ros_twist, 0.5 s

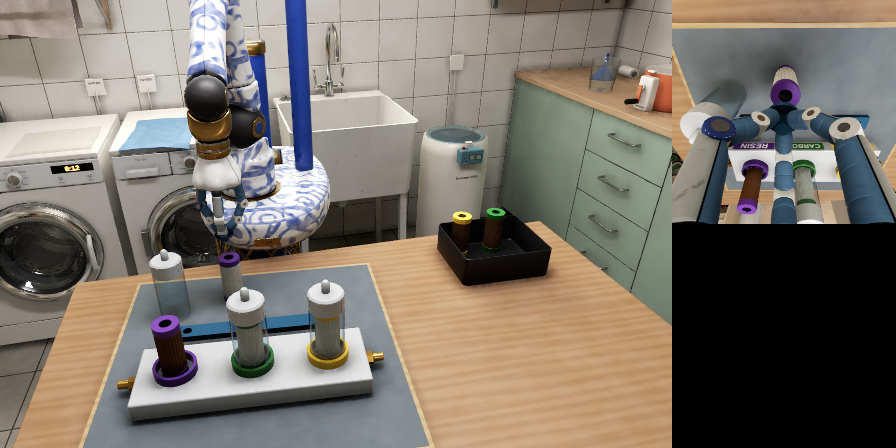R 385 -38 1039, 1 -1 -100, 51 86 0, 10, tips 0 -14 146, 10 6 144, -12 7 146. Base. Camera 1278 70 1507, -88 11 -47, 13 99 -2

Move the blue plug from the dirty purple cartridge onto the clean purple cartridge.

twist: {linear: {x: -0.001, y: 0.005, z: -0.047}, angular: {x: 0.00, y: 0.00, z: 0.00}}
gripper: {position: 0.000}
thumb: {thumb_x: 0.000, thumb_y: 0.000, thumb_z: 0.000}
index: {index_x: 0.000, index_y: 0.000, index_z: 0.000}
middle: {middle_x: 0.000, middle_y: 0.000, middle_z: 0.000}
cmd_vel: {linear: {x: 0.000, y: 0.000}, angular: {z: 0.000}}
